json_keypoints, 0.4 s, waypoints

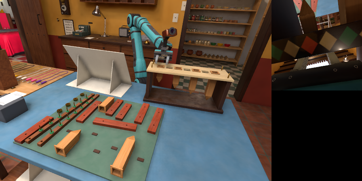R 527 78 1007, 97 -20 -16, 20 98 0, 48. Base. Camera 1351 -55 1248, -88 -1 -47, -3 100 4
{"arm": {"points": [411.0, 102.0, 1026.0, 520.2, 44.8, 1006.8, 533.9, 111.6, 1007.0]}, "base": [0.0, 0.0, 0.000]}

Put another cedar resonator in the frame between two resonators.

{"arm": {"points": [481.5, 93.2, 1098.8, 579.7, 24.3, 1067.3, 600.4, 83.9, 1064.7]}, "base": [0.5, -1.1, 0.000]}
